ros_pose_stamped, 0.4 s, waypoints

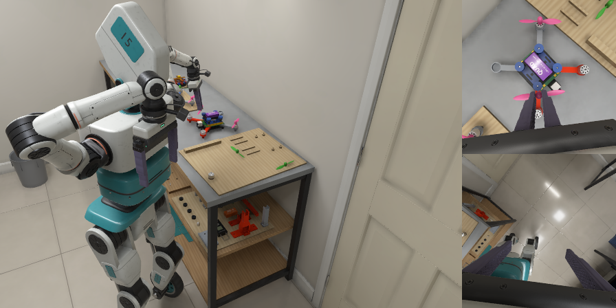R 318 -194 403, 0 0 -100, 0 -100 0, 128. L -117 733 114, 17 5 -98, 33 -95 1, 15. Base. Camera 881 -875 1020, -37 75 -54, 89 46 3
right_pose: {position: {x: 0.3177, y: -0.1936, z: 0.4031}, orientation: {x: -1.000, y: 0.000, z: 0.000, w: 0.001}}
right_gripper: {position: 0.1280}
left_pose: {position: {x: -0.1168, y: 0.7330, z: 0.1138}, orientation: {x: -0.982, y: -0.165, z: -0.086, w: 0.011}}
left_gripper: {position: 0.0147}
base: {forward: 0.0000, left: 0.0000, turn_left: 0.000}

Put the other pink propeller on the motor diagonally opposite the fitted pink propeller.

right_pose: {position: {x: 0.3179, y: -0.1936, z: 0.4031}, orientation: {x: -1.000, y: 0.000, z: 0.000, w: 0.000}}
left_pose: {position: {x: -0.1864, y: 0.7263, z: 0.0988}, orientation: {x: -0.992, y: -0.092, z: -0.085, w: 0.006}}
left_gripper: {position: 0.0000}
base: {forward: 0.0001, left: -0.0001, turn_left: 0.000}
